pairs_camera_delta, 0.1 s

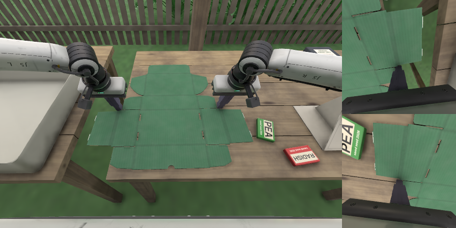R 196 -37 588, 0 36 93, -100 0 -1, 0. L -207 -28 587, 0 38 93, -100 1 0, 0. Base. Head 0 53. Camera 1261, 0 -60 -80

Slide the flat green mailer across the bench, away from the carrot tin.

R: position x=+0 y=+6 z=+1 rotation rx=-0.8 ry=+0.0 rz=-0.1 grip=+1 | L: position x=+0 y=+0 z=+0 grip=+1 | base forward=-5 left=+0 turn_left=+0.0
